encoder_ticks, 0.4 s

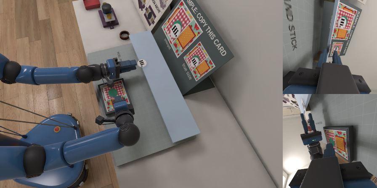R joints 4 25 80 59 -100 11, 585 -66 947, 3 85 -53, -2 -53 -85, 0. L joints -19 10 85 -60 -22 149, 701 79 956, 99 0 -10, 10 0 99, 22. Torso joints 672. Base. Camera 561 -385 1630, 17 41 -90, 95 -32 3
2099,2327,2959,2723,911,2179,0,1832,2167,3015,1371,1796,3748,22,672,0,0,2048

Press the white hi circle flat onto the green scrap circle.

2099,2327,2961,2723,911,2179,0,1840,2197,2974,1356,1809,3764,22,672,0,0,2048
